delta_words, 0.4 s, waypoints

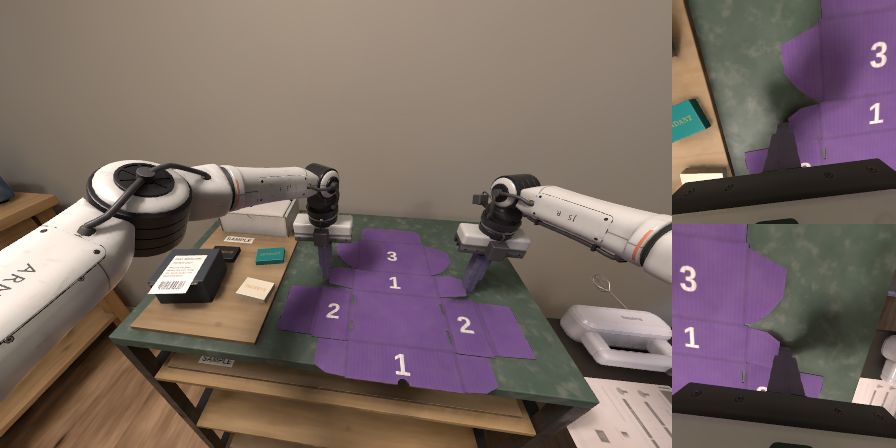R 325 474 421, -3 100 0, 99 3 -13, 0. L -24 475 464, 3 100 -1, 99 -3 -12, 0. Base. Camera 1374, 0 57 82, 100 0 0

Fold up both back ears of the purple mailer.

R left 41 up 33 away 5 tipaway 1 tipleft 11 open 1 L right 40 up 34 near 6 tipnear 1 tipright 11 B500500500
